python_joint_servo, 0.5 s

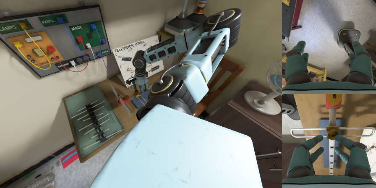R joints 48 119 -75 130 91 -60 43, 260 -453 921, 0 1 -100, 86 -51 0, 29, tips 19 -22 131, 19 23 131, -19 22 131, -19 -22 131. L joints -67 77 94 122 100 -115 110, 305 442 1111, 0 0 -100, 0 -100 0, 112, tips 19 66 131, 19 -66 131, -19 -66 131, -19 66 131. Torso joints 723. Base. Head -66 52. Camera 83 -66 1417, 25 -57 -79, -91 -41 0
right.servo_j([0.839, 2.084, -1.312, 2.266, 1.594, -1.043, 0.752])
right.gripper.move(0.029)
right.move_thumb(0.019, -0.022, 0.131)
right.move_index(0.019, 0.023, 0.131)
right.move_middle(-0.019, 0.022, 0.131)
right.move_ring(-0.019, -0.022, 0.131)
left.servo_j([-1.175, 1.341, 1.642, 2.123, 1.746, -2.005, 1.928])
left.gripper.move(0.112)
left.move_thumb(0.019, 0.066, 0.131)
left.move_index(0.019, -0.066, 0.131)
left.move_middle(-0.019, -0.066, 0.131)
left.move_ring(-0.019, 0.066, 0.131)
torso.move(0.723)
base.move(0.000, 0.000, 0.000)
head.move(-1.153, 0.907)

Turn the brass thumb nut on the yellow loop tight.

right.servo_j([0.826, 2.017, -1.282, 2.170, 1.612, -1.076, 0.720])
right.gripper.move(0.026)
right.move_index(0.019, 0.021, 0.131)
right.move_middle(-0.019, 0.023, 0.131)
left.servo_j([-1.174, 1.340, 1.643, 2.123, 1.746, -2.007, 1.927])
base.move(0.000, 0.000, -0.001)
